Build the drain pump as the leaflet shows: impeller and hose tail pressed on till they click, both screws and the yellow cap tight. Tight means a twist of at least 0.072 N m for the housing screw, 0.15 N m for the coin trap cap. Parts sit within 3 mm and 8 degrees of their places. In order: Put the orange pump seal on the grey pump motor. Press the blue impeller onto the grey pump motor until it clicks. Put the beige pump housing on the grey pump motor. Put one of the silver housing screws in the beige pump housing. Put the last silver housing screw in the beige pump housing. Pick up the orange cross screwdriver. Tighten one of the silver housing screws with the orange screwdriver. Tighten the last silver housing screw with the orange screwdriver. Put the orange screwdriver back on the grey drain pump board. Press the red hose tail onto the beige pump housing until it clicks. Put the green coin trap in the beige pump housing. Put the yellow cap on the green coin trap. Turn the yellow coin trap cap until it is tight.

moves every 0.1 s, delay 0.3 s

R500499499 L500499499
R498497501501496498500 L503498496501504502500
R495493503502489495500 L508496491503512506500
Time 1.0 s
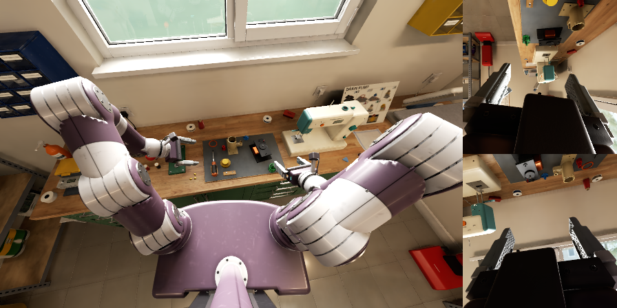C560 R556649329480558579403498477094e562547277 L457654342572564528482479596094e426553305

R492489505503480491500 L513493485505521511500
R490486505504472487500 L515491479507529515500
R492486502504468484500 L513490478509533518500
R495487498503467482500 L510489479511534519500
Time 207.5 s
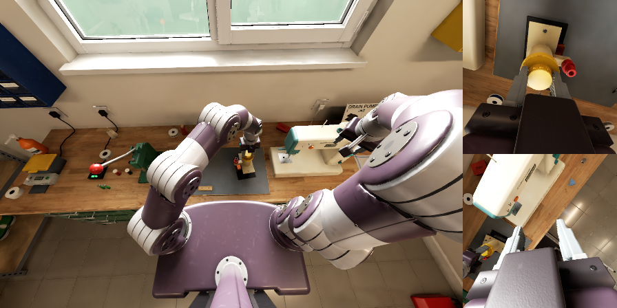C560 R598617327522594526576500435055e544533263 L519682357500600500401500483039e489577316

hold
hold
hold
L499499499500489500500
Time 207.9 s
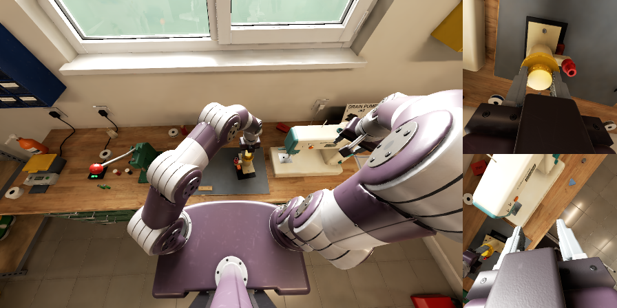C560 R598617327522594526576500435055e544533263 L519682357500600500401500484054e489577316

L499499499500468500500
L499499499500453500500
L499499499500447500500
L499499499500447500500
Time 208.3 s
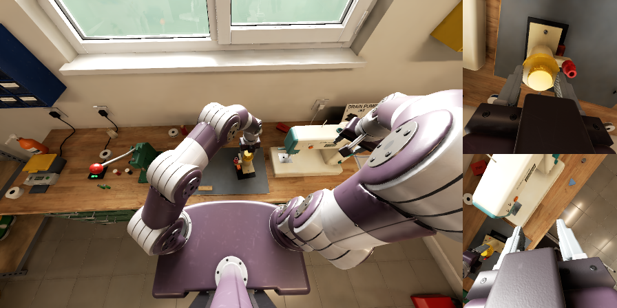C560 R598617327522594526576500435055e544533264 L519682357500600500404500472054e489577316

L499499499500447500500
L498499498500447500500
L498499498500447500500
L499499499499447500500
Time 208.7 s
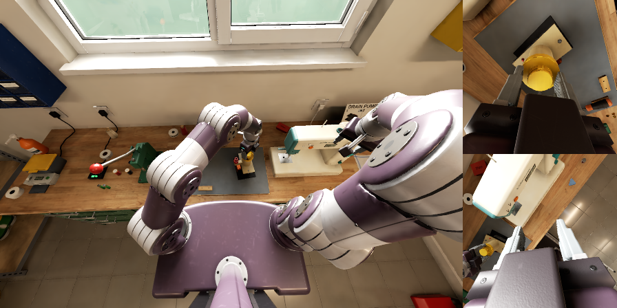C560 R598617327522594526576500435055e544533264 L519682357500600500449500414054e489577316

L499499499499447500500
L499499499500447500500
L499499499500447500500
L499499499500447500500
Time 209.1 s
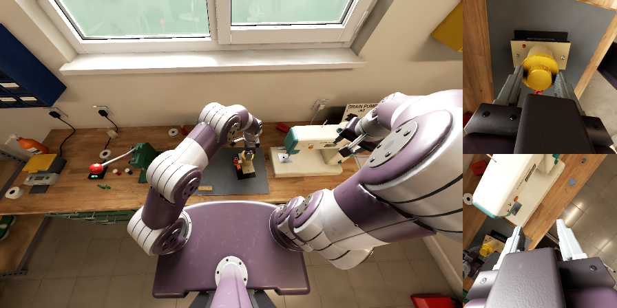C560 R598616327522594526576500435055e544533264 L519682357500600500523500403054e490577316

L499499499500447500500
L499499499500447499500
L499499499500447499500
L499499499500447500500
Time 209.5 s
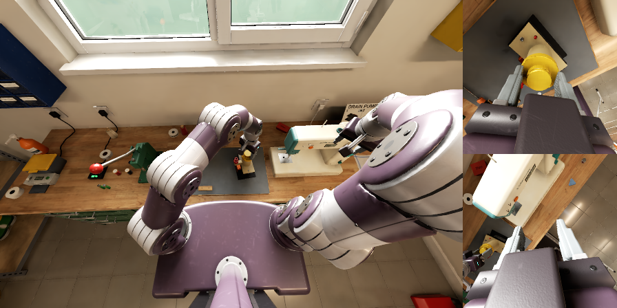C560 R598617327522594526576500435055e544533264 L519682357499600500584501446054e490577316

L499499499500448500500
L499499499500447500500
L499499499500447500500
L499499499500459499500
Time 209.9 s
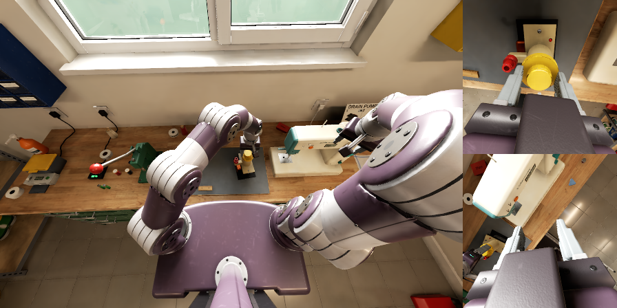C560 R598616327522594526576500435055e544533264 L519682357499600500598501520054e490577316

L499499499500479499500
L499499499500494500460
L499499499500500500460
L499499499500500500460
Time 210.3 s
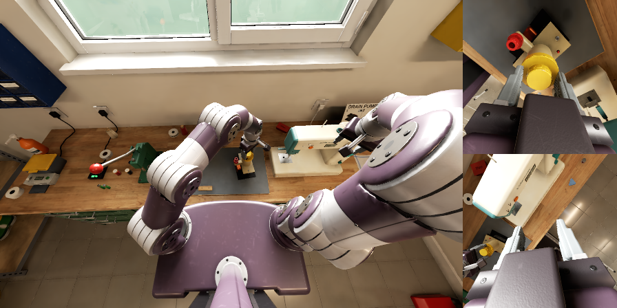C560 R598617327522594526576500435055e544533264 L519682357500600500566500575054e489577316

hold
L499499499500500500460
L500499499500501500490
L500499499501511500490
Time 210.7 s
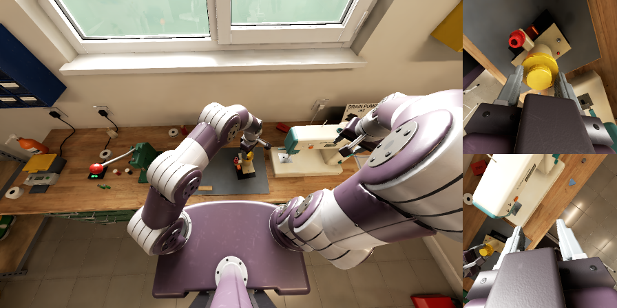C560 R598617327522594526576500435055e544533264 L519682357499600499564501577039e489577317

L500499499501530500490
L500499499500545500500
L500499499500549499500
L500499499500550499500
